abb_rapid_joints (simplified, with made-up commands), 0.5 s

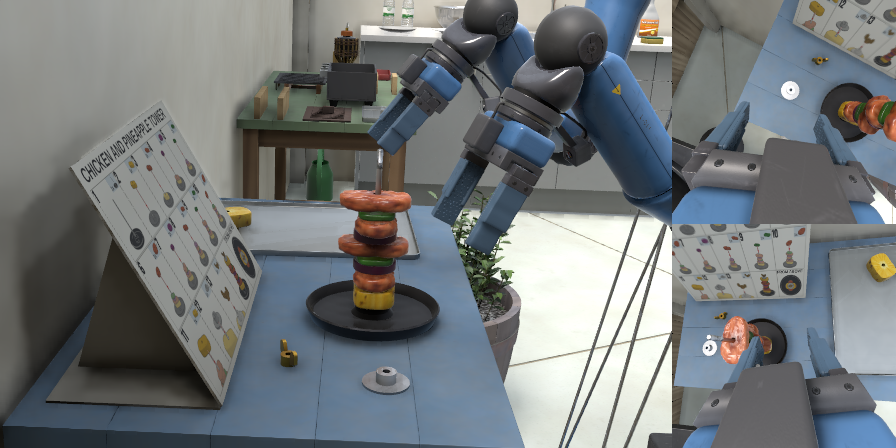R joints -36 16 119 -22 -101 25, 532 13 231, 63 1 -78, 1 -100 0, 64. L joints 17 9 128 6 -109 -8, 504 325 199, 46 5 -88, 10 -100 0, 94. Torso joints 680. Base. Camera 778 1197 474, -14 -94 -30, -99 14 3
T_ROB_R: MoveAbsJ [-36.2,15.9,119.4,-21.8,-100.9,24.8], v10, fine, tool0;
T_ROB_R: g_MoveTo 63.7;
T_ROB_L: MoveAbsJ [17.3,8.5,128.2,5.8,-109.3,-8.3], v10, fine, tool0;
T_ROB_L: g_MoveTo 94.0;
Set_torso [679.8];
Set_base [0.0,0.0,0.0];

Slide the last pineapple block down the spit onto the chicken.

T_ROB_R: MoveAbsJ [-17.0,12.9,117.9,-6.8,-93.3,8.2], v300, fine, tool0;
Set_base [-0.1,0.1,0.0];
